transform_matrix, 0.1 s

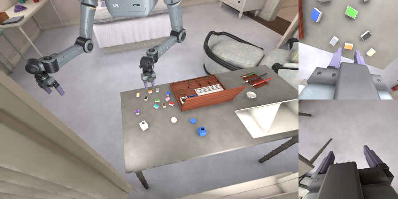R 519 -439 167, 0 0 -100, 0 -100 0, 94. L 270 140 63, 0 0 -100, 58 -82 0, 42. Base. Camera 992 375 789, -62 -22 -75, -23 97 -9
right matrix: 1.000 0.000 0.000 0.519 0.000 -1.000 -0.001 -0.439 0.000 0.001 -1.000 0.167; gripper: 0.094
left matrix: 0.816 0.578 0.000 0.270 0.578 -0.816 0.004 0.140 0.003 -0.003 -1.000 0.063; gripper: 0.042
base: 0.000 0.000 0.000

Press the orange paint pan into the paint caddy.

right matrix: 1.000 0.000 0.000 0.519 0.000 -1.000 0.000 -0.439 0.000 0.000 -1.000 0.167
left matrix: 0.815 0.579 0.001 0.271 0.579 -0.815 0.002 0.141 0.002 -0.001 -1.000 0.063
